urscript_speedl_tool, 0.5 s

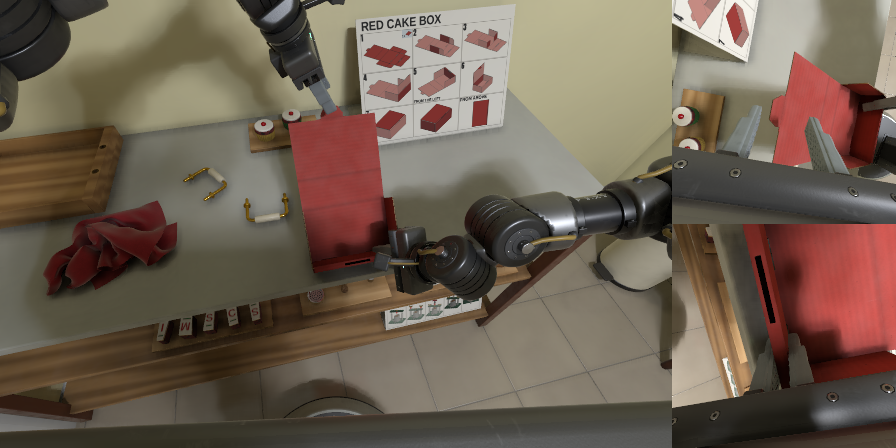R 90 556 326, -42 73 53, -16 -64 75, 11. L -18 324 520, 39 90 19, 19 12 -97, 50. Base. Camera 588, 0 81 59, 100 0 0

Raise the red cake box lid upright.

speedl(in_tool([0.000, 0.000, 0.000, 0.00, 0.00, 0.00]), a=5) # right
rq_move(238) # right
speedl(in_tool([-0.011, 0.000, 0.066, 0.00, 0.00, 0.00]), a=5) # left
rq_move(138) # left
set_base([0.000, 0.000, 0.000])
